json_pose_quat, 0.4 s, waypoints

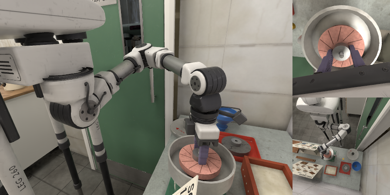R 582 109 184, 1 0 -100, 35 -94 0, 43. Base. Camera 595 -263 513, -40 83 -38, 91 42 -5
{"arm": {"position": [0.582, 0.109, 0.184], "rotation": [0.002, 0.984, 0.176, 0.003], "gripper": 0.043}, "base": [0.000, 0.000, 0.000]}

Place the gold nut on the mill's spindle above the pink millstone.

{"arm": {"position": [0.582, 0.109, 0.183], "gripper": 0.064}}
